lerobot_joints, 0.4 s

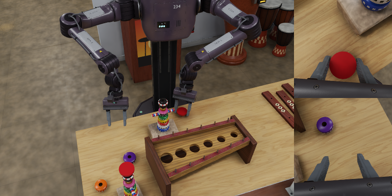R joints 102 62 -115 104 -55 -19 -45, 569 -315 104, 46 -6 -88, -12 -99 0, 60. L joints 92 22 -117 106 -49 -24 -39, 469 11 22, 35 -18 -92, -46 -89 0, 54. Torso joints 714. Base. Camera 1420 -218 1085, -71 4 -70, 10 99 -5
{"right_j1.pos": 101.6, "right_j2.pos": 61.7, "right_j3.pos": -115.1, "right_j4.pos": 104.0, "right_j5.pos": -55.0, "right_j6.pos": -19.1, "right_j7.pos": -44.7, "right_grip.pos": 55, "left_j1.pos": 91.9, "left_j2.pos": 22.3, "left_j3.pos": -117.5, "left_j4.pos": 106.4, "left_j5.pos": -49.1, "left_j6.pos": -24.3, "left_j7.pos": -39.2, "left_grip.pos": 49, "t1.pos": 714.2, "forward.pos": 0.0, "left.pos": 0.0, "turn_left.pos": 0.0}

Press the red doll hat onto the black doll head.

{"right_j1.pos": 101.5, "right_j2.pos": 61.7, "right_j3.pos": -115.2, "right_j4.pos": 104.0, "right_j5.pos": -54.9, "right_j6.pos": -19.2, "right_j7.pos": -44.8, "right_grip.pos": 55, "left_j1.pos": 93.9, "left_j2.pos": 22.5, "left_j3.pos": -116.8, "left_j4.pos": 107.6, "left_j5.pos": -50.6, "left_j6.pos": -23.1, "left_j7.pos": -37.7, "left_grip.pos": 37, "t1.pos": 715.2, "forward.pos": 0.0, "left.pos": 0.0, "turn_left.pos": 0.0}
